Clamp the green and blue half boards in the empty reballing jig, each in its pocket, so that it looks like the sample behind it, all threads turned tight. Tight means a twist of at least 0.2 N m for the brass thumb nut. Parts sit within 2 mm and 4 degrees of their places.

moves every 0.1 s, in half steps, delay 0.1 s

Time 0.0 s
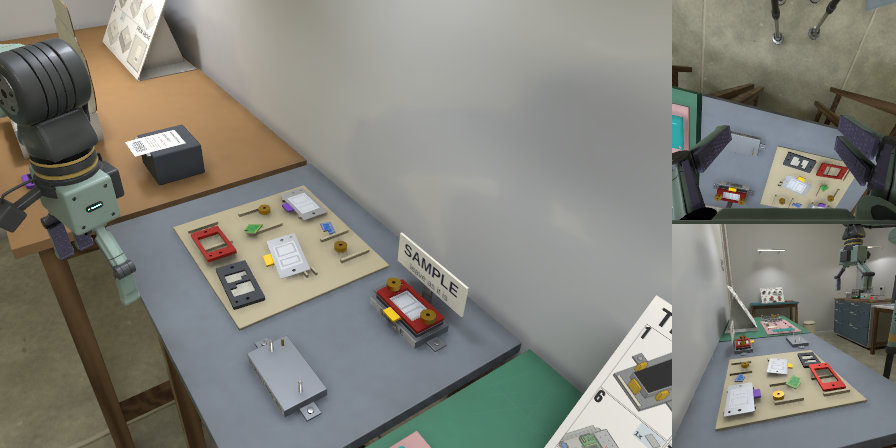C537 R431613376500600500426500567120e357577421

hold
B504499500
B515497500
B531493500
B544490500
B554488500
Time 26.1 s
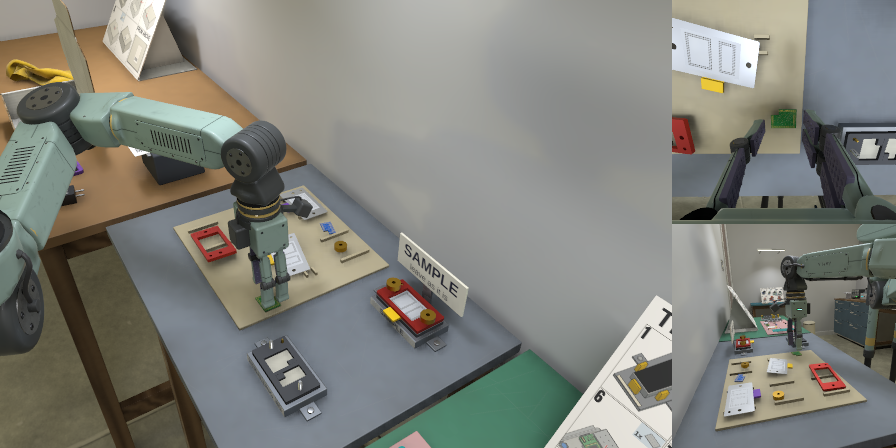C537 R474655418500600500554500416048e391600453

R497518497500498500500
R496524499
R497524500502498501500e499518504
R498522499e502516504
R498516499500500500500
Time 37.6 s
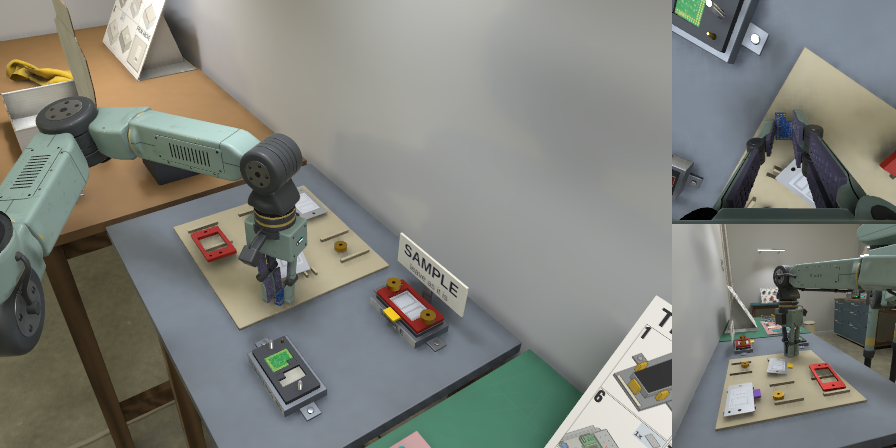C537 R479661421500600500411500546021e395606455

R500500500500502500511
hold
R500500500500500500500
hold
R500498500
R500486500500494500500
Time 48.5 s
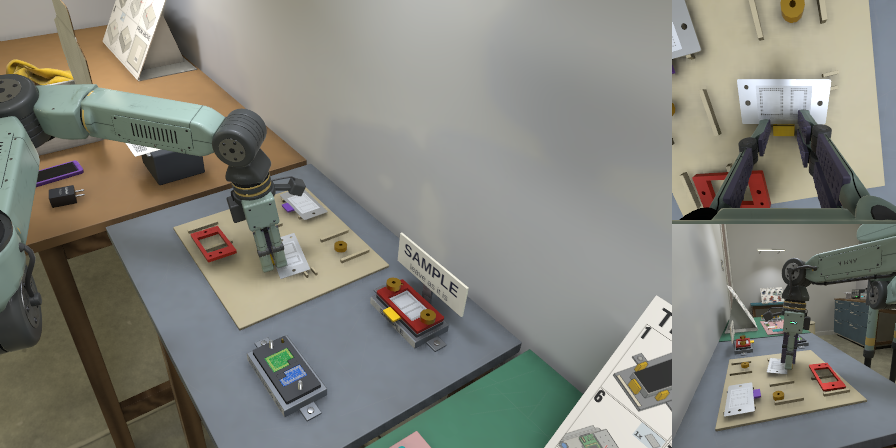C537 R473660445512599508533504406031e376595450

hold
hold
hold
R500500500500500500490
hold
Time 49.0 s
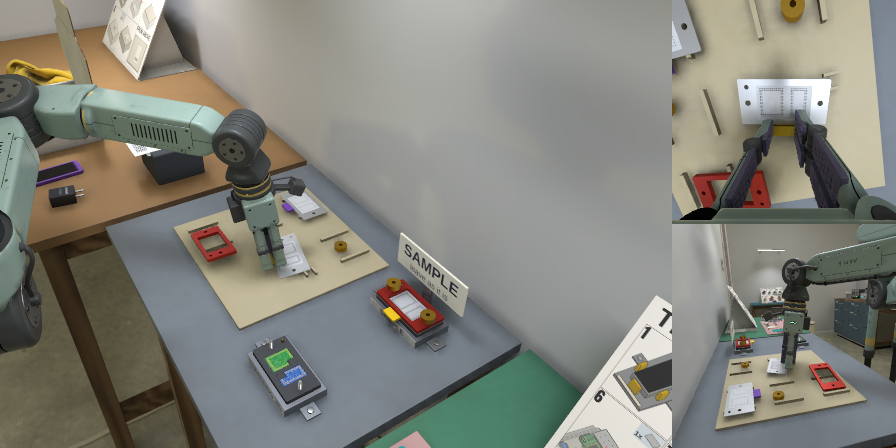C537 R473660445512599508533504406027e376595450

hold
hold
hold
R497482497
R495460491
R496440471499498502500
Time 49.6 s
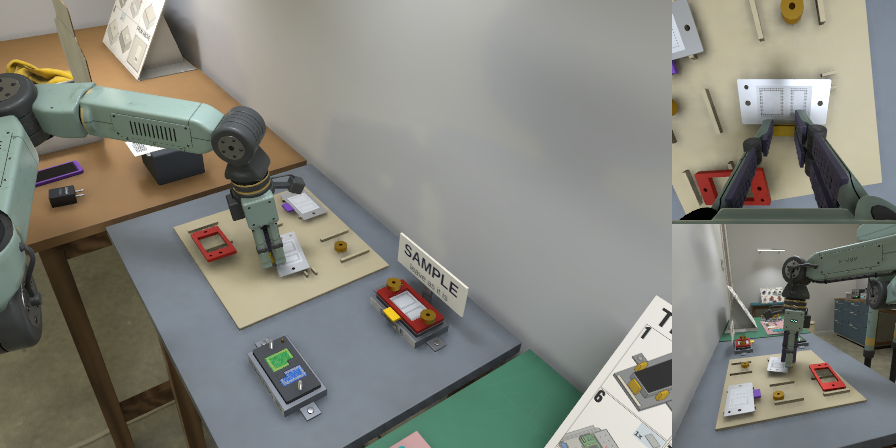C537 R472658445512599508533504406027e375594449

R497432443497494503500
R504446413496490505500e528470497
R509468391495488506500e549494509
R513488384495486506500e564494511
R514498379494486508500e578508515
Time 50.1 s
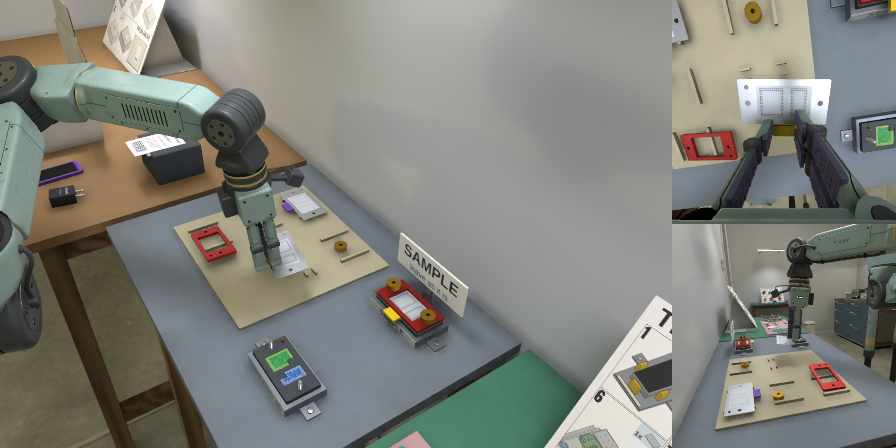C537 R473645425508599506540503408027e380587448

R514500376494486508500e586504511
R514502379493486505500e590494501
R514504379493486505500e600506502
R514510382493488505500e605506495
R513518399493492505500e591496487
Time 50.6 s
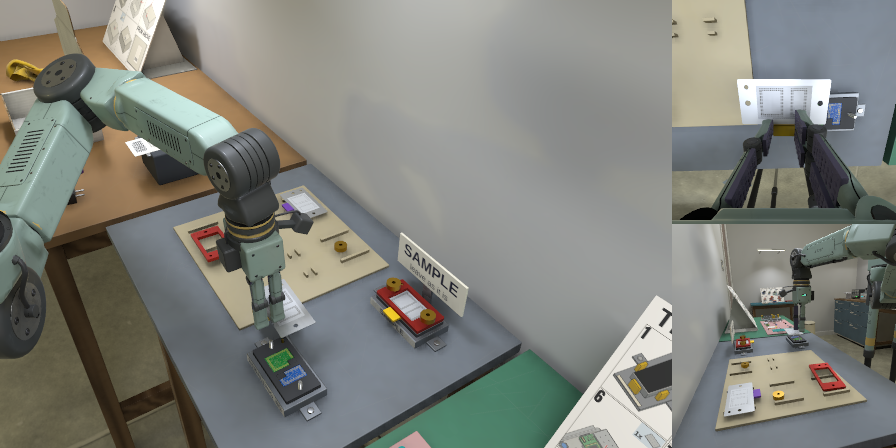C537 R477645392502600503551501414027e403587450

R509522422496494502500e568490483
R506524445
R504524473
R502514491
hold
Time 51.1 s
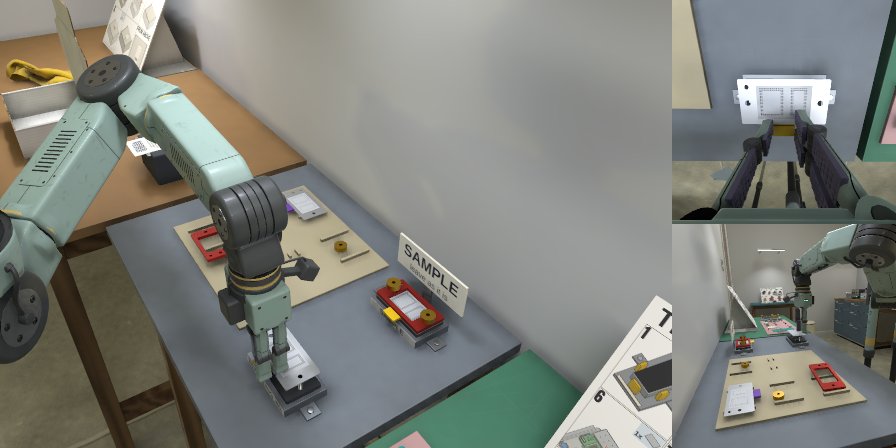C537 R479651377501600501554500416027e421586447

R500500500
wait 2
R500504500499500502500
R499508502
R499510502499500502500
R500510500
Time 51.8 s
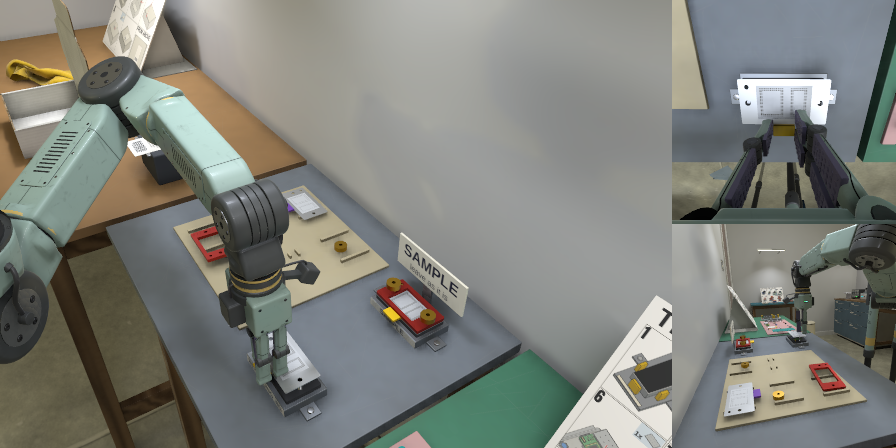C537 R478652377500600500554500416027e421587447

R500510500
R500510500
R500510500
R500510500
R500510500
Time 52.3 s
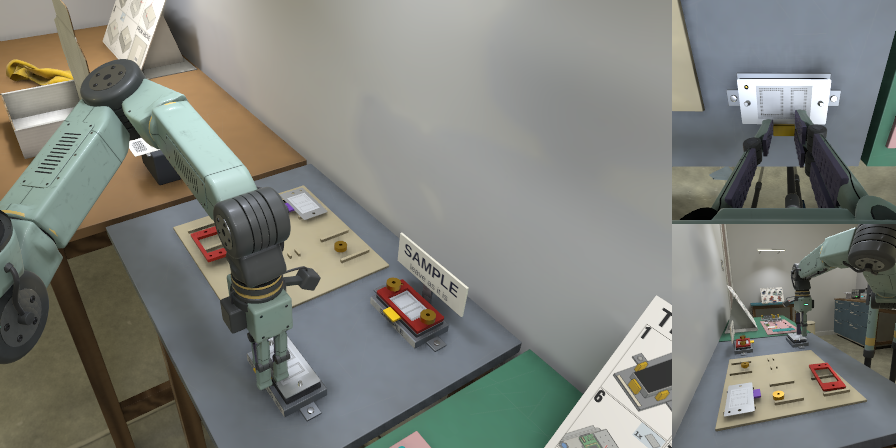C537 R478655377500600500554500416027e421588447

R500508500500500500510
R500504500
R500502500
hold
hold
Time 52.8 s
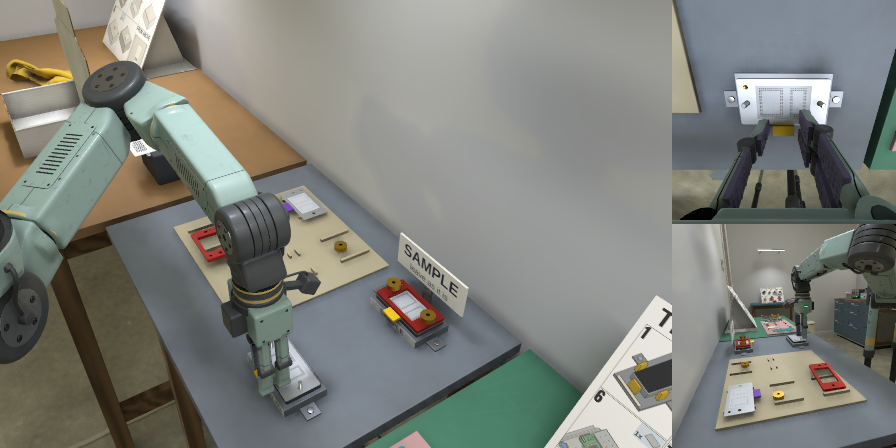C537 R478657377500600500554500416037e422588447

hold
R500480500
R498458506500498500531
R485442534500492500500
R471442564499482502500
R460460586497468503500
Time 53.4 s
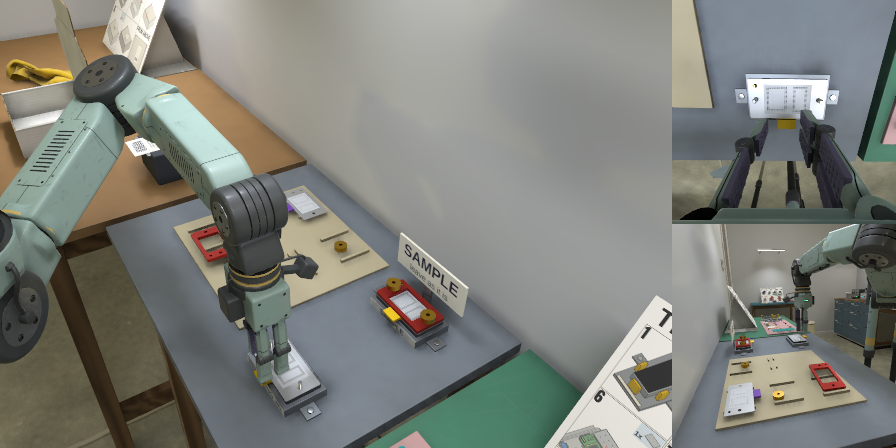C537 R477649380500600500556500417044e417586447

R457480597497456503500e389512512
R457496597497450503500
R457500597496446505500
R454500597496444505500
R454500597497444503500
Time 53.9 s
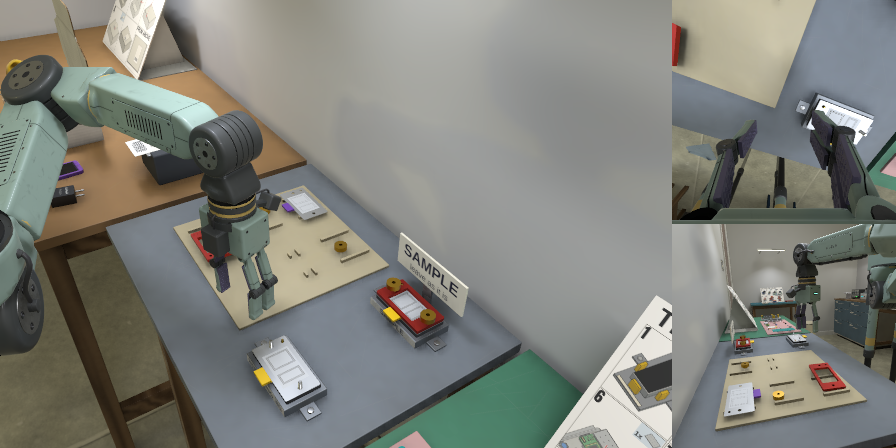C537 R466644404499600496583499445068e388588450

R455500595497446503500
R458500595497446503500
R457500597497446500500e428512477
R457500597497446500500e438512478
R458500595497446500500
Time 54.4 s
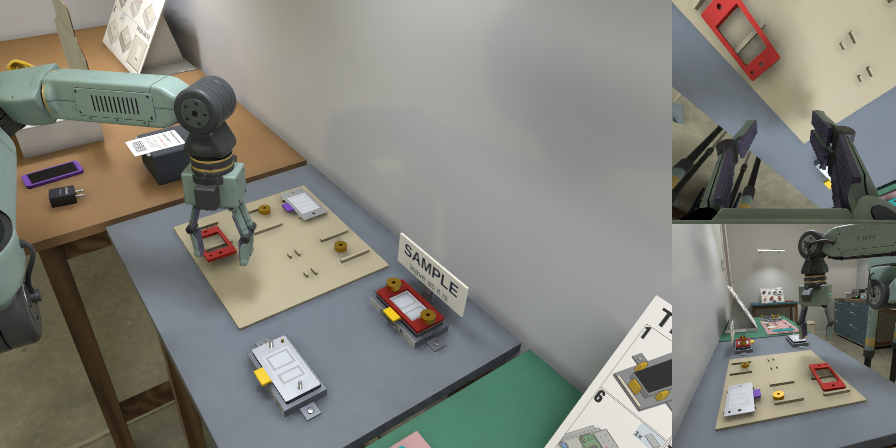C537 R455644430500600492600500492068e365590445

R457502597497446500500
R456508598497448500500
R458516592498452499500
R464530582500464500500
R471540567500478500500
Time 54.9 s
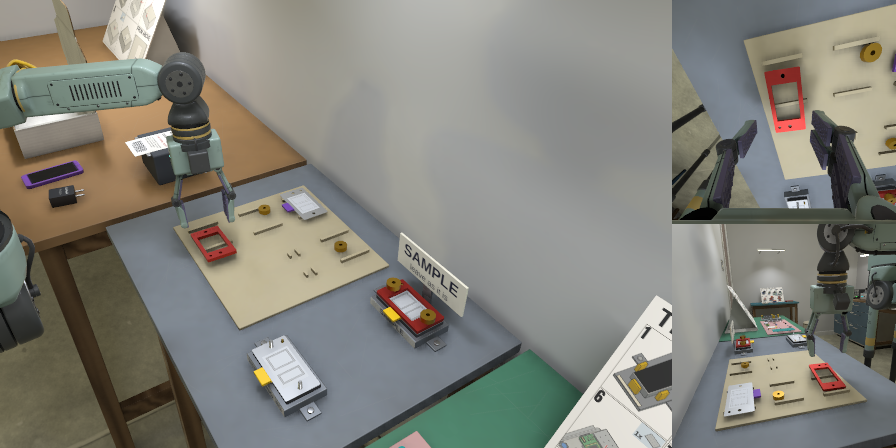C537 R443645455505599489592500540068e353592439

R483542543500488500500
R494536516
R500520503
R501508498
hold
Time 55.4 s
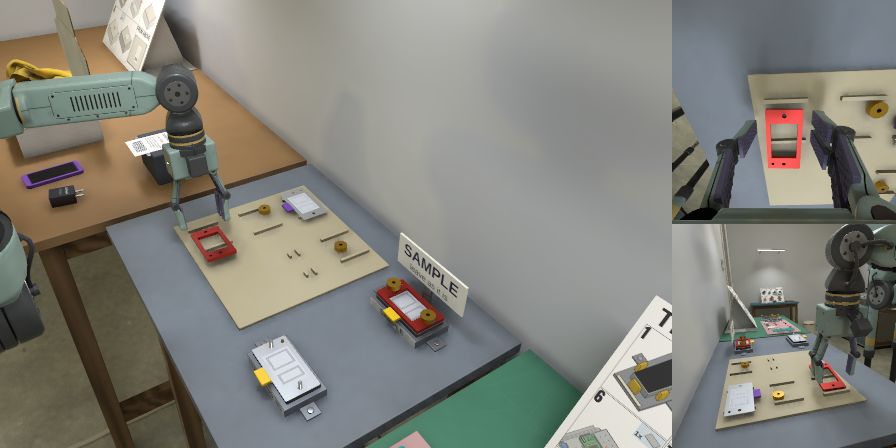C537 R439654465506599489587500550068e351597439

hold
R500508500
R501516498
R503524497
R503526497e499518504
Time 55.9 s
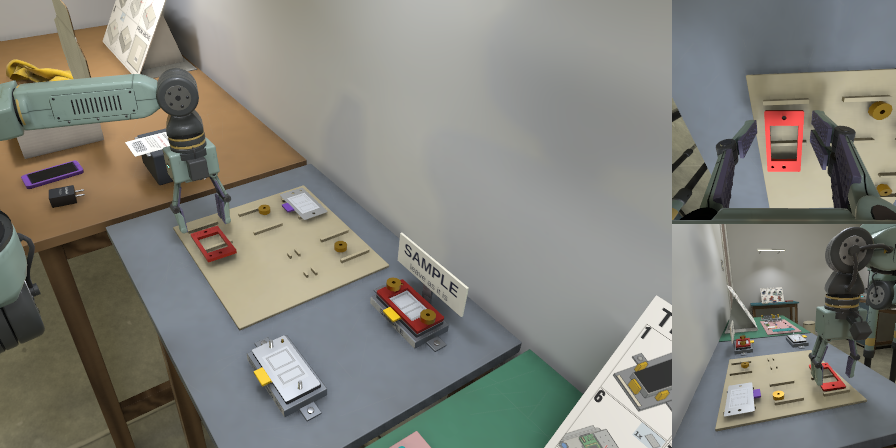C537 R439656465506599489587500550068e351597439

R501522498e497516503
R501514498e499510502
R501506498
hold
R500500500500500500480
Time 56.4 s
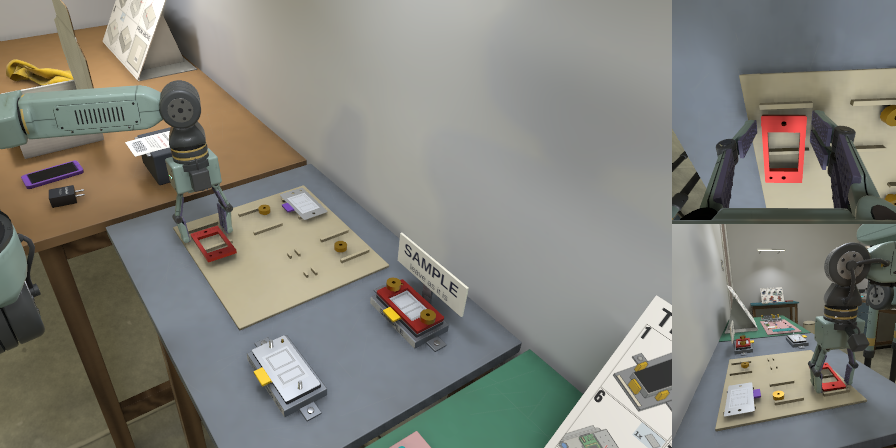C537 R440661464506599489587500550068e350600440

hold
hold
hold
hold
hold
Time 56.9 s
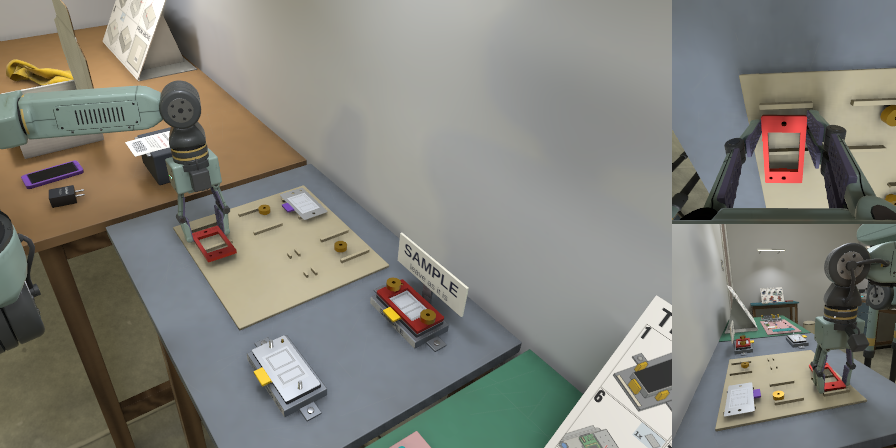C537 R440661464506599489587500550056e351600440

hold
R500500500500500500490
hold
hold
hold
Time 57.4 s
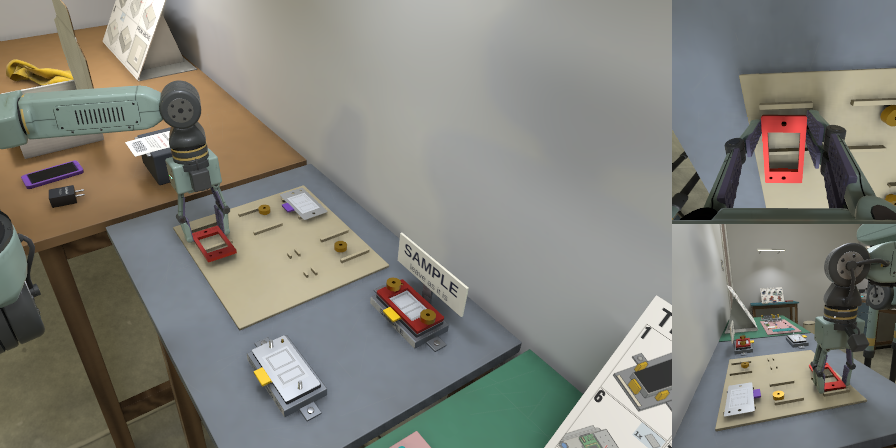C537 R440661464506599489587500550056e351600440

hold
R499480502
R500458500500504500500
R507434485502514501500
R517426467502528501500
R528438448502546501500
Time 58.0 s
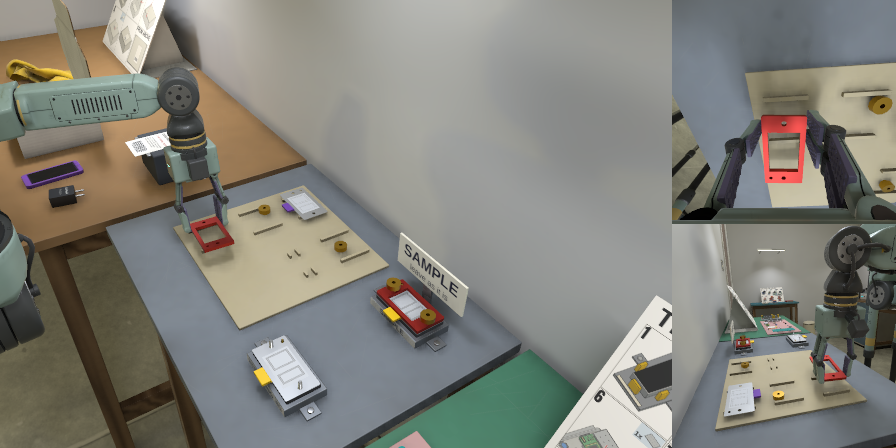C537 R440653463506599490589500546055e351596439

R536462434502560501500
R539484431502566501500
R537494432502570501500
R538498435501572498500
R538502435501572498500e545518527
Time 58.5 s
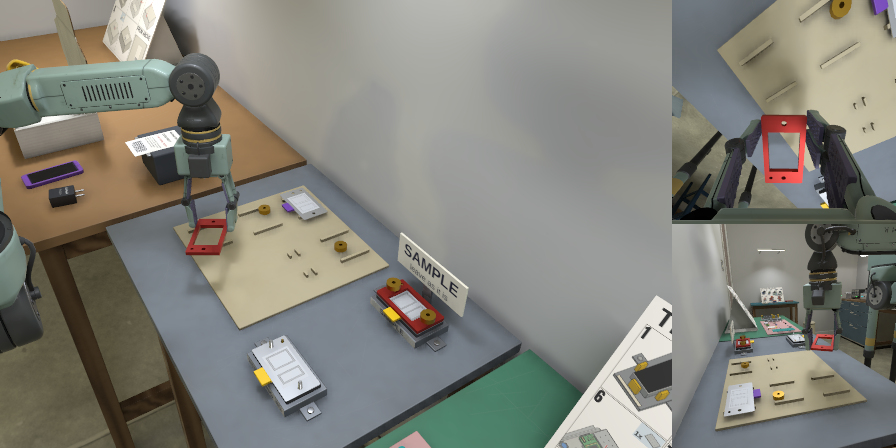C537 R449643447499600491600500494055e360592443

R536502434501572498500
R535500436501570498500
R537500432501572498500
R538500435501570498500
R536500434501570498500
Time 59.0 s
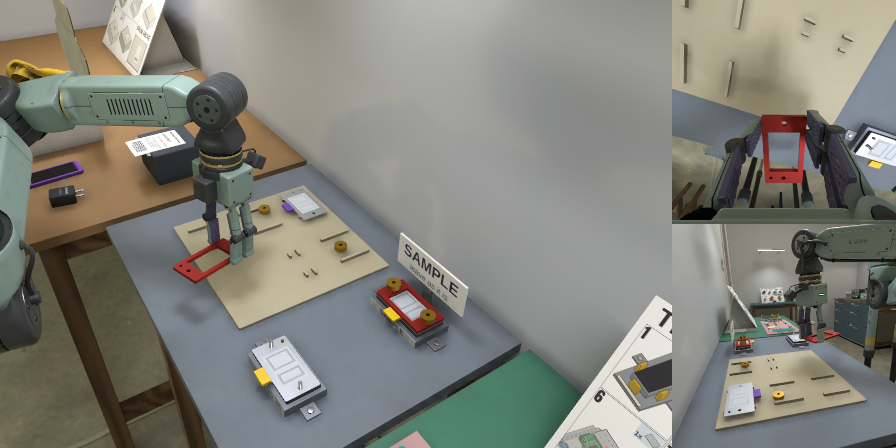C537 R458643429495600495574500433055e373595449

R536500434500570497500
R538500435500570497500e560482506
R538500435500570497500e561476501
R536500434500572497500
R536500434500572497500
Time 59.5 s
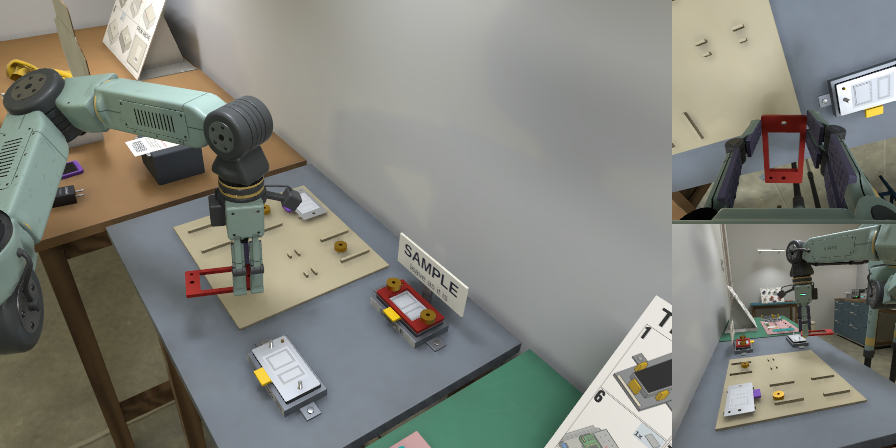C537 R468643412495600499519500402055e391593452

R539500434498572496500
R539500434498572496500
R537500432498572496500
R537502432497570497500
R539506431498564499500
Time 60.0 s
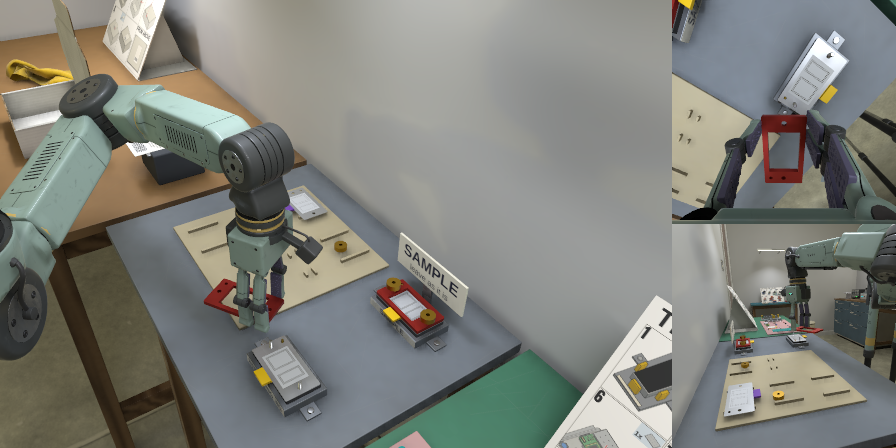C537 R478644394498600501453500412055e412596452

R541512428498560499500
R541520428498548499500
R535528436497532497500
R523530459500516497500
R511528480
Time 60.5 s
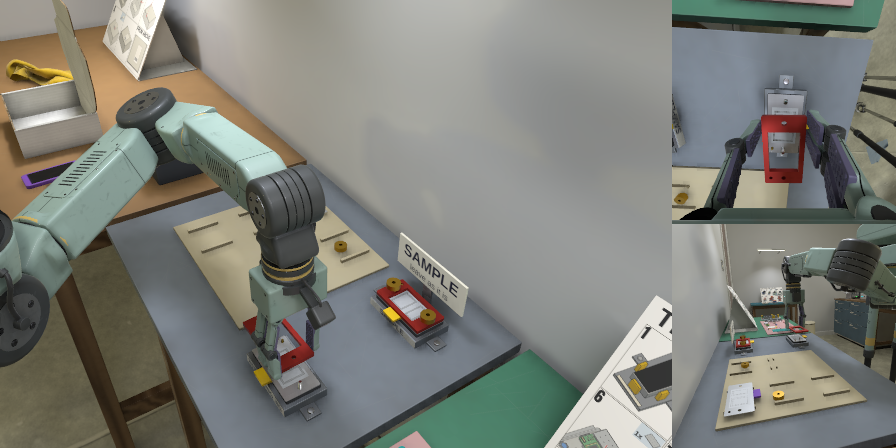C537 R489648376499600500418499443055e434599446

R502518494498500499500
hold
hold
hold
hold
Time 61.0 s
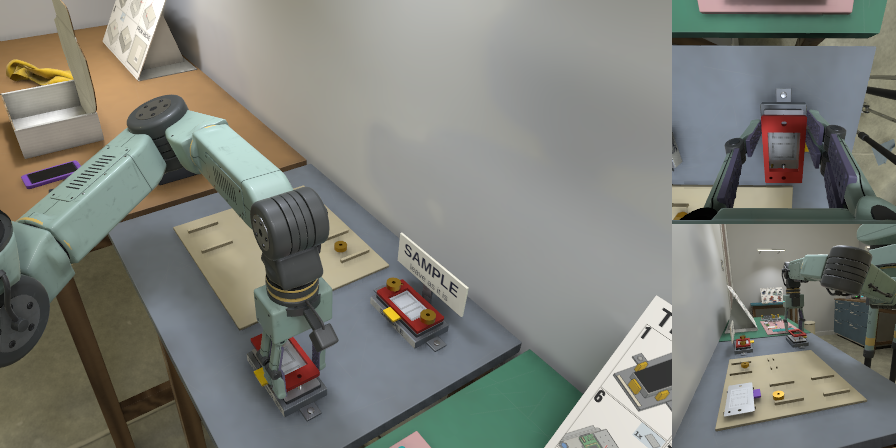C537 R490652373500600500416500446055e436601445

R502504501
R502508501
R500510500499500502500
R500508500
R500508500
R500508500e502510501
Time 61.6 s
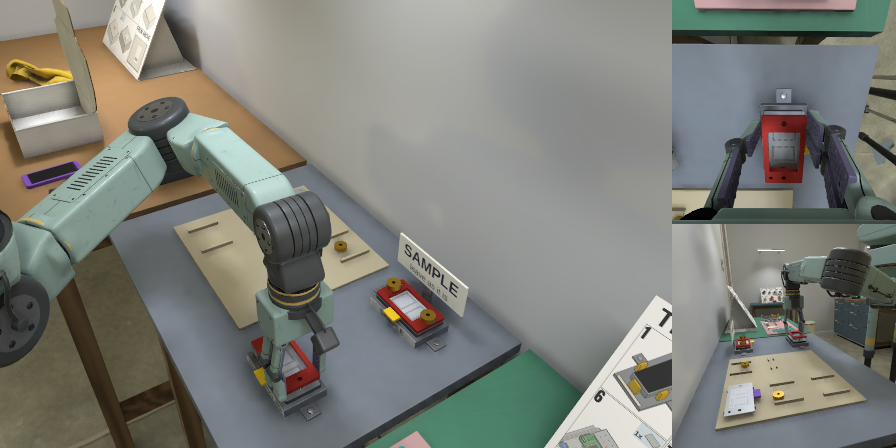C537 R490654373499600500416499446055e436602445

R500510500e502510501
R501510498e503506500
R500508500e504506498
R500508500500500500510e501502498
R500506500e500502500
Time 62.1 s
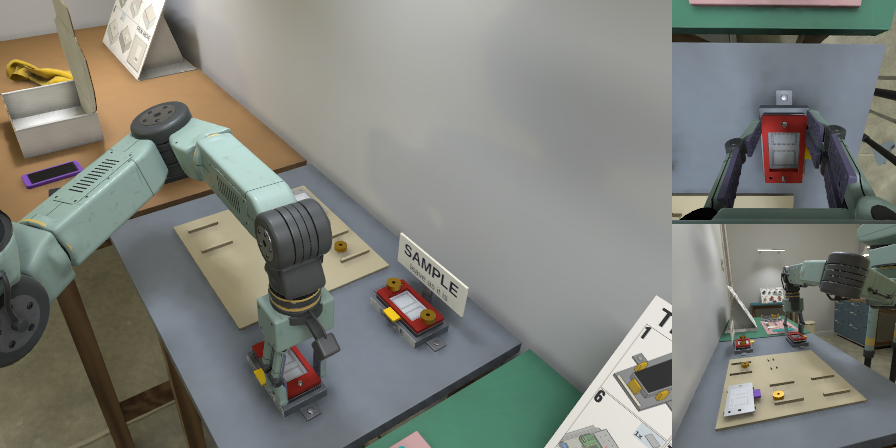C537 R490656373499600500416499445055e437604446

hold
hold
hold
hold
R500478500
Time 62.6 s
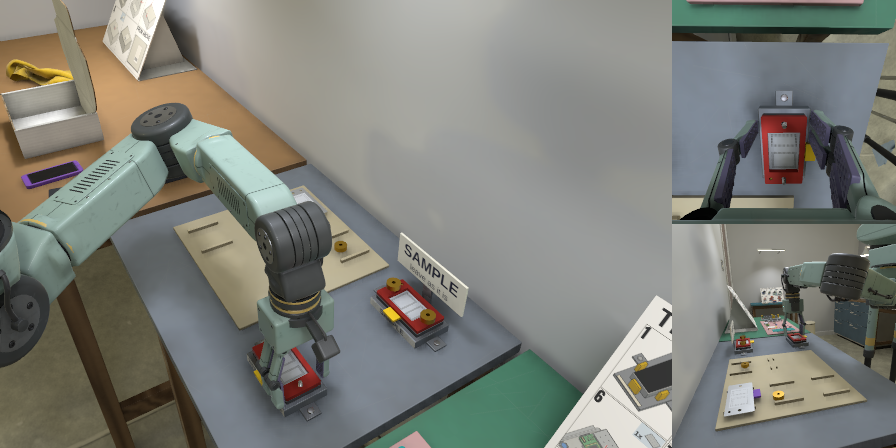C537 R490657373499600499416499445066e437604446

R498456506500498500471
R492442535501492498500
R484442570502486501500
R479460594500474500500e409472526
R476480607500462500500e393466523
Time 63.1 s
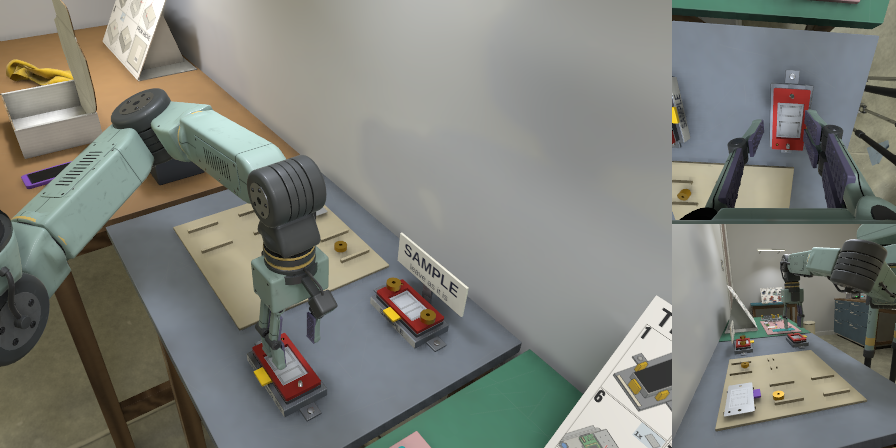C537 R488645383499600500421499439047e430599448

R475494609500454500500e401482517
R477498610502450501500e408494515
R476502607502450501500
R476500605502450501500
R476500605500450500500
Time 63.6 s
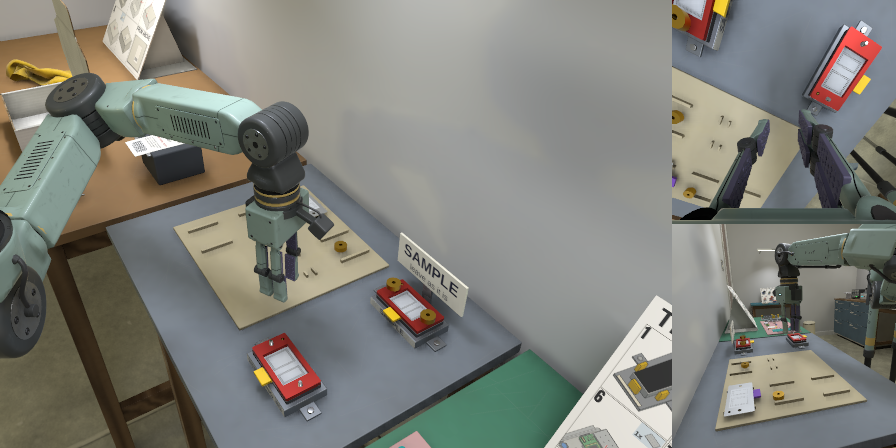C537 R482643412500600499453499411037e404595453

R478500609500450500500
R476500607502450501500
R476500607503450500500
R476500607503450500500
R476500607502450501500
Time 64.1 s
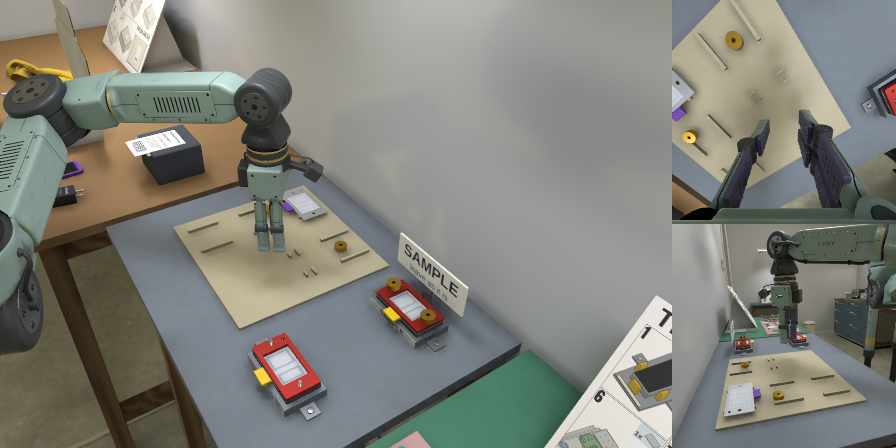C537 R475643441500600499499499400037e388596452

R476500605502450501500
R476502607503450500500
R475506609503452500500
R478512606503458500500
R478524596503470500500
